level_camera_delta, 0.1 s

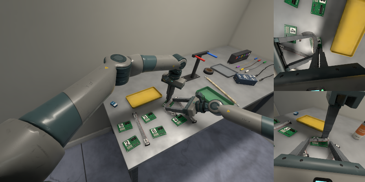R 222 591 534, -68 50 54, 63 0 78, 89. L 211 566 570, 0 100 0, -78 0 63, 5. Camera 1460, 0 66 75, 100 0 0

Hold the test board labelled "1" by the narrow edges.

R500500500500500500500 L501502499500500500496
